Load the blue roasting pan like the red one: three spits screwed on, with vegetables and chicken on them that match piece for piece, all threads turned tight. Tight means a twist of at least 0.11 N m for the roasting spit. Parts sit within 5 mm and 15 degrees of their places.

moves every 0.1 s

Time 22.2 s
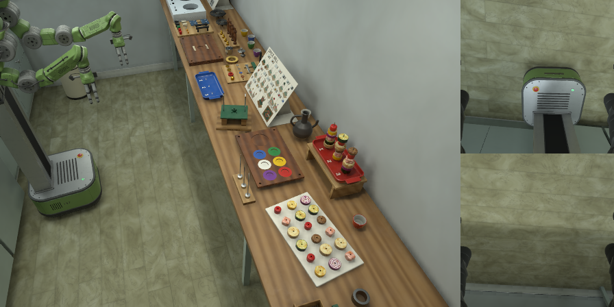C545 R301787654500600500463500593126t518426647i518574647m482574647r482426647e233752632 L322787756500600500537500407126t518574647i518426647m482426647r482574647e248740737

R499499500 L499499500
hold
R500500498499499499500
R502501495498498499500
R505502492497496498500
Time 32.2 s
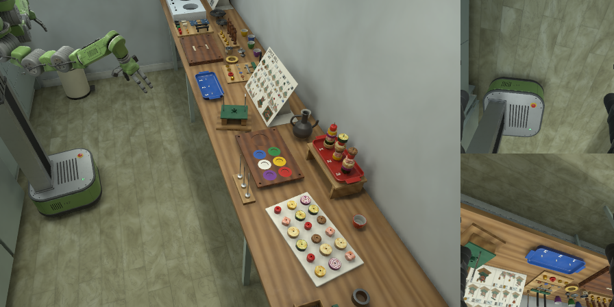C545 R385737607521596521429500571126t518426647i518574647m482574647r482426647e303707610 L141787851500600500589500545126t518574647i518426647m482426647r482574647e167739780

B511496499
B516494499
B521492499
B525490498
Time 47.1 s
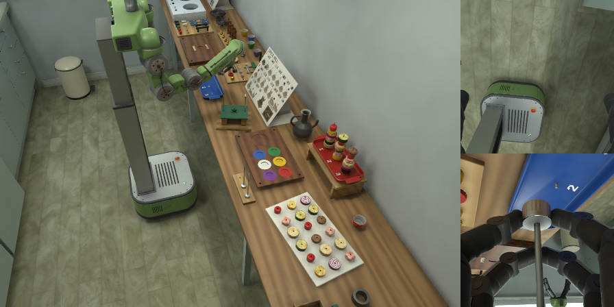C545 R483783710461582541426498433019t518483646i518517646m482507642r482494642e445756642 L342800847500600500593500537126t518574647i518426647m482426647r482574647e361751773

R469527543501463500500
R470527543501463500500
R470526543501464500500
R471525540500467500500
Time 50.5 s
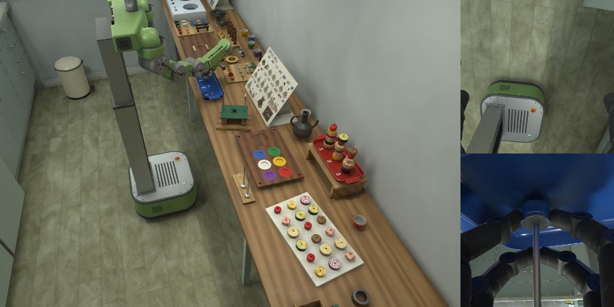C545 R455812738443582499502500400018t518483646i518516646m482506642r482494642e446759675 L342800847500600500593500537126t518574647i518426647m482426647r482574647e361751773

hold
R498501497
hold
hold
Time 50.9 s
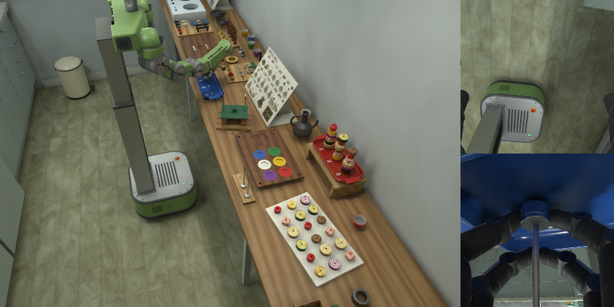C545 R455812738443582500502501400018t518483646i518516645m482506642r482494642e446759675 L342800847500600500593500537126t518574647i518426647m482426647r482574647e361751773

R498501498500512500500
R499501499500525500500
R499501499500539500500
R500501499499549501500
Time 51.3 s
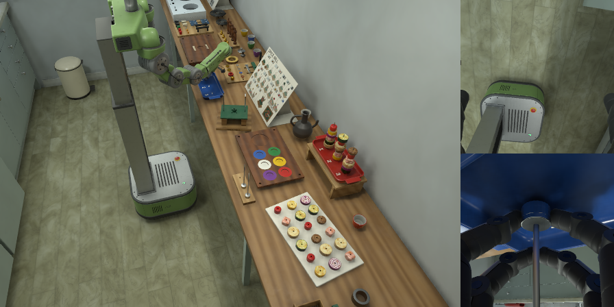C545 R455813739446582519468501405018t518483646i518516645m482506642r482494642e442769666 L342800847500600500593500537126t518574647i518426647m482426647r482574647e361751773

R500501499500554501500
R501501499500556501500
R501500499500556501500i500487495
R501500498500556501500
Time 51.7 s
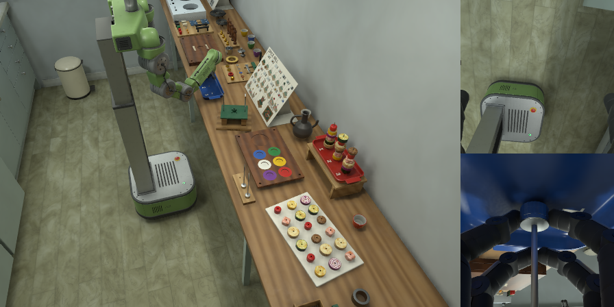C545 R456813741476582552409500458018t518481647i518515645m482506642r482494642e428784649 L342800847500600500593500537126t518574647i518426647m482426647r482574647e361751773

R502500497500555500500
R502500496500556500500
R502500496500556500500e478506494
R501500496500556500500e484501507
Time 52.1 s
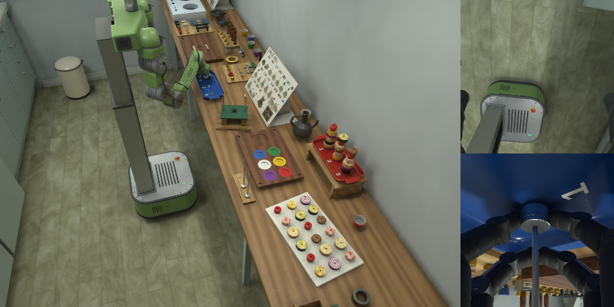C545 R459813741521582553407500537019t518482647i518516645m482506642r482494642e416789642 L342800847500600500593500537126t518574647i518426647m482426647r482574647e361752773

R501499496500556500500e489495519
R501499496500556500500e492489531
R500499495500556500500e495483541
R499499495500556500500
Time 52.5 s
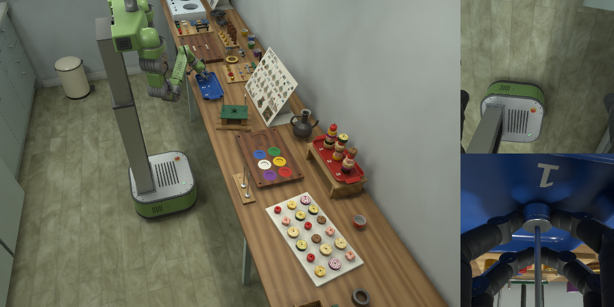C545 R461813740551582526455500589019t518483647i518517646m482506642r482494642e413785654 L342800847500600500593500537126t518574647i518426647m482426647r482574647e361752773

R499499496500556500500i499484494
R499499496500554500500
R499498496500544499500i499484494
R499498497500532499500i499484494
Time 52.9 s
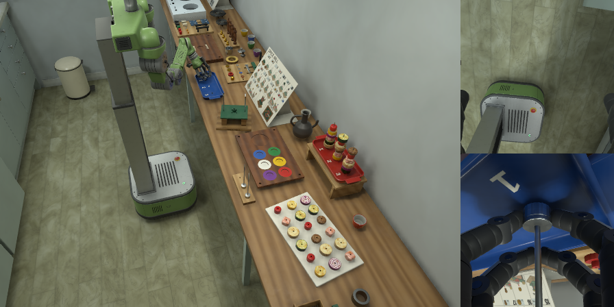C545 R461813737554582482532500595018t518483646i518517646m482506642r482494642e415770675 L342800847500600500593500537126t518574647i518426647m482426647r482574647e361752773

R499498497500517500500i499484494
R499498498500506501500i499485494
R499498498i499484494
Ri499484494
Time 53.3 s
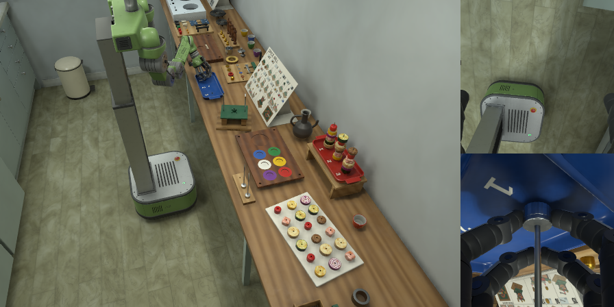C545 R461813737549582470553500585018t518483646i518518646m482506642r482494642e416765679 L342800847500600500593500537126t518574647i518426647m482426647r482574647e361752773

Rt500508497i499488496m500497499r500503499
Rt500503499i500496499m500499500r500501500
Rt500499500i500501500m500501500r500499500
Rt500498500m500501500r500499500
Rt500498500i500501500m500502500r500498500
Rt500498500i500501500m500503500r500497500
Rt500495500i500505500m500508501r500492501
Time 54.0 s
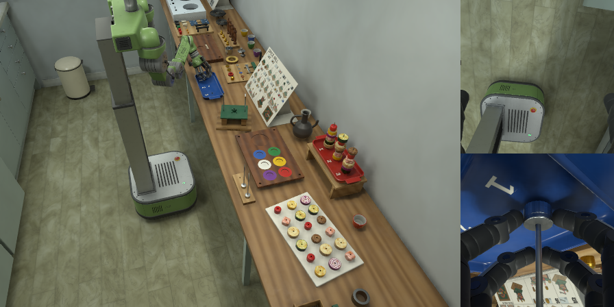C545 R461812737549582470552500585024t518481647i518520646m482508643r482492643e416765679 L342800847500600500593500537126t518574647i518426647m482426647r482574647e361751773

Rt500496500i500505500m500511503r500489503
Ri500503500m500510503r500489503
Ri500499500m500508502r500492502
R500499499500498500500i500499500m500505501
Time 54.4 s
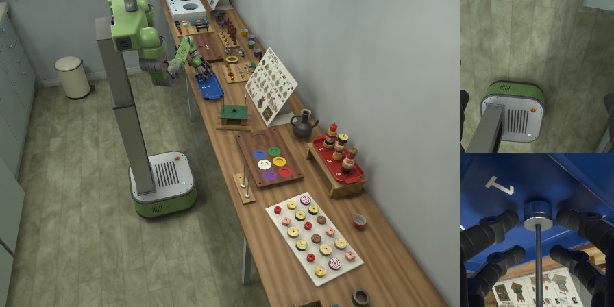C545 R461812737549582470552500585032t518477647i518524646m482520646r482480646e416765679 L342800847500600500593500537126t518574647i518426647m482426647r482574647e361751773

R500500499500488500500m500503501r500497501
R499500499501476500500
R499500500501461500500
R500499500500450500500
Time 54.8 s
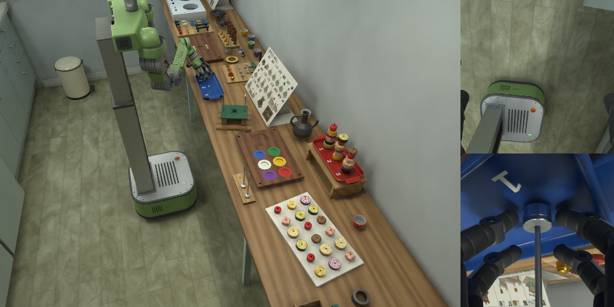C545 R461813738555583489520500598031t518477647i518524646m482523646r482477647e414775669 L342801847500600500593500537126t518574647i518426647m482426647r482574647e361751773

R500499500500445499500
R500499501500444499500
R499500501500443499500
R498499501500443499500
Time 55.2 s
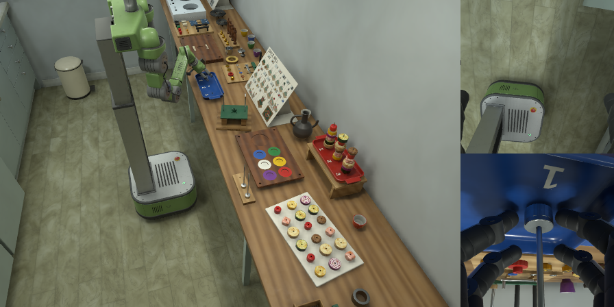C545 R461813740546582534441500581031t518477647i518524646m482523647r482477647e413787648 L342800847500600500593500537126t518574647i518426647m482426647r482574647e361751773

R497499501500443500500
R498499501500443500500e516505492 Le500499501
R498500500500444500500
R497500500500443500500
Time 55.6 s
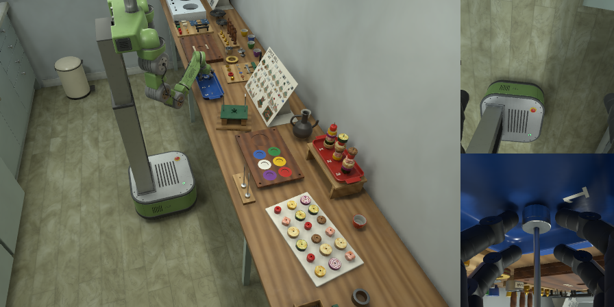C545 R458813741506582556401500510031t518477647i518524646m482523647r482477647e419789643 L342801847500600500593500537126t518574647i518426647m482426647r482574647e361751773

R497499499500443500500
R498499498500443500500
R499499498500443500500
R498499498500444500500
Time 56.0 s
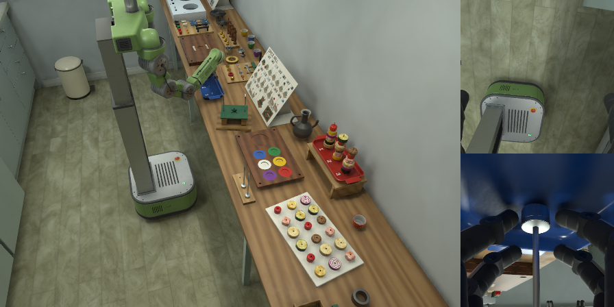C545 R456813740461582542427500432031t518477647i518524646m482523647r482477647e434779655 L342800847500600500593500537126t518574647i518426647m482426647r482574647e361751773

R498499497500444500500
R498498497500445500500
R498498497500456500500
R498498497500469500500t500503500i500498500m500497500r500503500
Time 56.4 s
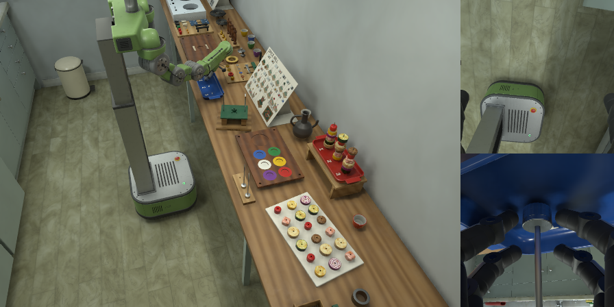C545 R455813739442582503495500400031t518477647i518524646m482523647r482477647e446760674 L342801847500600500593500537126t518574647i518426647m482426647r482574647e361751773

R499498497500483499500t500509500i500492500m500492500r500509500
Rt500502500i500498500m500498500r500502500
Rt500505499i500492498m500492498r500508498
Rt500509496i500487495m500487495r500513495
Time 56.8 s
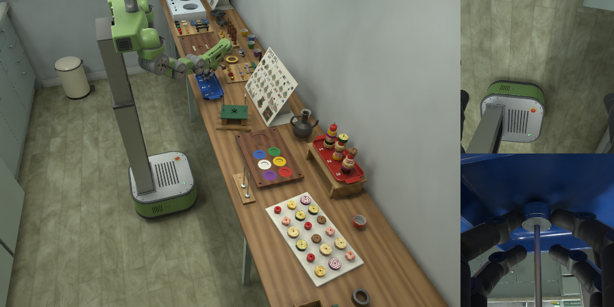C545 R455813738443582494511500401023t518481647i518519646m482518646r482482646e447755678 L342800847500600500593500537126t518574647i518426647m482426647r482574647e361751773

R499499498t500512495i500483494m500484494r500516494
Ri500485495m500489496
Rt500512496i500485495m500494498
hold
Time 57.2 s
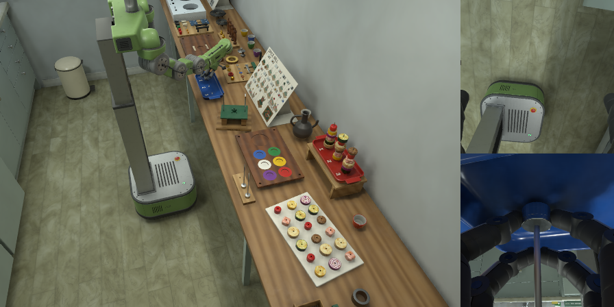C545 R455813738443582494510500401019t518483646i518517646m482506642r482494642e447755678 L342800847500600500593500537126t518574647i518426647m482426647r482574647e361751773

Ri500484494
hold
R499499498500502500500
R500499499500511500500
R500499499500523500500
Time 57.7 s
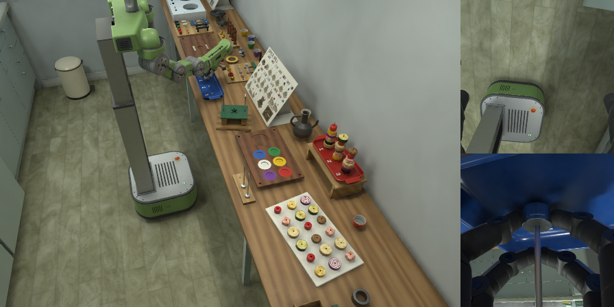C545 R455813739443582500499499400019t518483646i518517646m482506642r482494642e446757676 L342801847500600500593500537126t518574647i518426647m482426647r482574647e361751773

R500499499500538500500
R500499500500549500500
R500499500500554500500
R500499500500555500500
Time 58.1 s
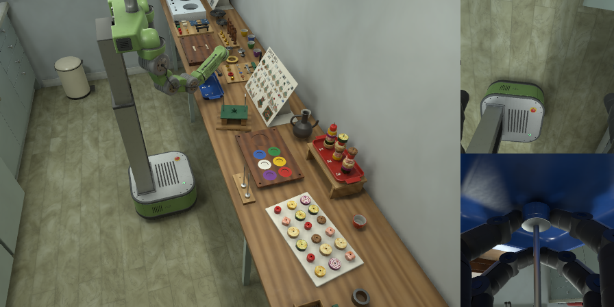C545 R456813740458582538433499426019t518482647i518517646m482506642r482494642e438775660 L342800847500600500593500537126t518574647i518426647m482426647r482574647e361751773

R501499500501555500500
R501499499501555500500
R502499499500556500500
R502499498500555500500
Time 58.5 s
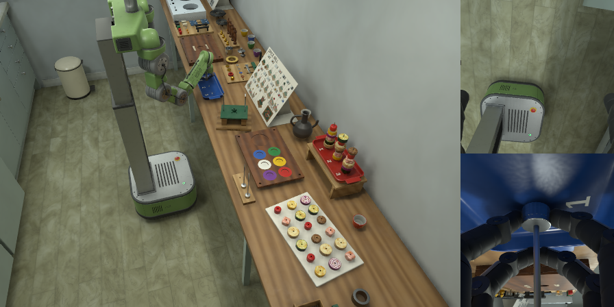C545 R458813741499583556400500498019t518482647i518517646m482506642r482494642e422786645 L342800847500600500593500537126t518574647i518426647m482426647r482574647e361751773

R502499498500555500500
R501499497500555500500
R501499497500555499500
R501499497500555499500
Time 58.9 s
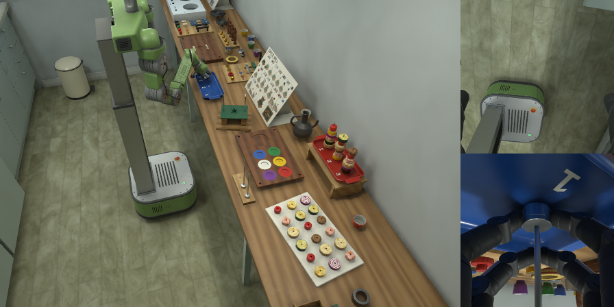C545 R460813740540583540430500571019t518483647i518517646m482506642r482494642e414787644 L342800847500600500593500537126t518574647i518426647m482426647r482574647e361751773

R500499496500556499500
R500499496500555499500
R500499497500555500500
R499499496500553500500
